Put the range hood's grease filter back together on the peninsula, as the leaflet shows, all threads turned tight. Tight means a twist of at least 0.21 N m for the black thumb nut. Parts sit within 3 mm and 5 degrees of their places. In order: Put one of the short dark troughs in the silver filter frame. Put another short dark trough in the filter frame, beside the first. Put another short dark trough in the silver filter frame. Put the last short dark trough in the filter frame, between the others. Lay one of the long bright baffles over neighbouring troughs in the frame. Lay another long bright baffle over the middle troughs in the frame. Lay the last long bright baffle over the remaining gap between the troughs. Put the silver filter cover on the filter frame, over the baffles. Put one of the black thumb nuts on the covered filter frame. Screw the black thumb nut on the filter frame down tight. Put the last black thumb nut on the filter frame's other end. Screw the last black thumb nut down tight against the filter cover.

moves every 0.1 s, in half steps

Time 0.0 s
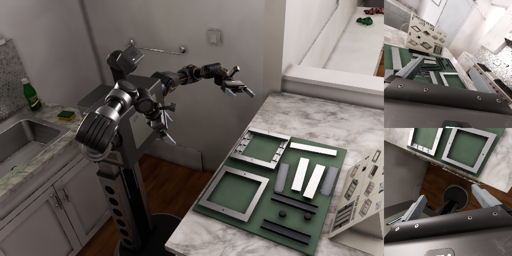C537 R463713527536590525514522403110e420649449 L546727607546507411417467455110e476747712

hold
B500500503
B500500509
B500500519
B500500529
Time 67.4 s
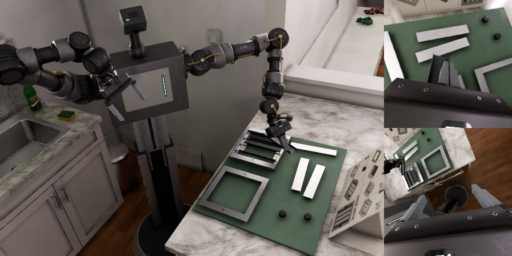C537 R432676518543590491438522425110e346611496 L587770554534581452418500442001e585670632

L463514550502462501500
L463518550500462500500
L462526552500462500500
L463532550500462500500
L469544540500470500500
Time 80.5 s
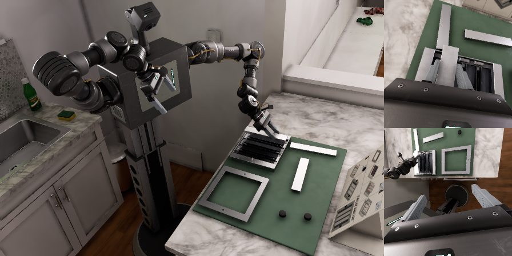C537 R465676527543590509473522406110e395611472 L584782595562571465451500413039e564703678

hold
hold
L499500502
L501500503500502500500
hold
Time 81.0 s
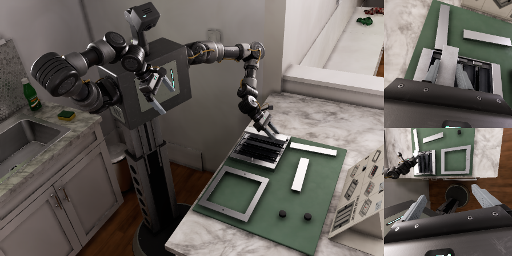C537 R465676527543590509473522406110e394612472 L584782594562571465451500413039e564703677

hold
hold
hold
hold
hold
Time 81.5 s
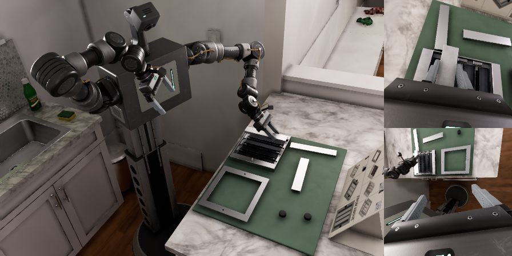C537 R465676526543590509473522406110e394612472 L584782594562571465450500413039e564703677

hold
hold
hold
L497510501
L495522502500498500500
L494530504
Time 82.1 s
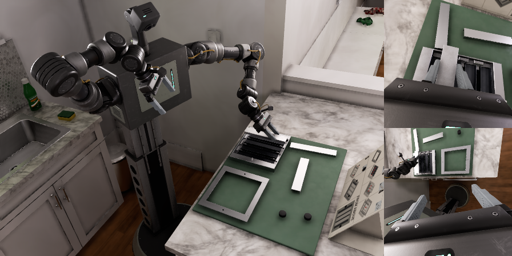C537 R465676526543590509473522406110e394612472 L584784594562571465451500413039e564705677

L497528503
L499528502
L500526500
L498524499
L498518499
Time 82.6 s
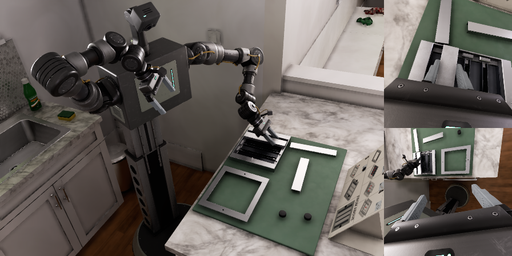C537 R465676526543590509473522406110e394612472 L584791594562571465451500413039e563710675

L500512500
L500506500
hold
hold
hold
L500500500500500500510
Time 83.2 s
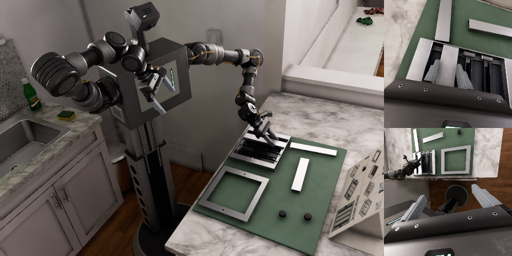C537 R465676526543590509473522406110e394612472 L584793594562571465451500413039e562712675

L500500500500500500505
L500500500
hold
hold
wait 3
L500484500
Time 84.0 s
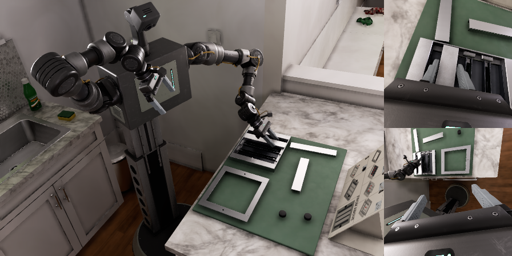C537 R465676526543590509473522406110e394612472 L584793594562571465451500413044e562712675

L502464501500500500506
L515446495500498500500
L529438489
L556442480500498500500
L578450473500496500500
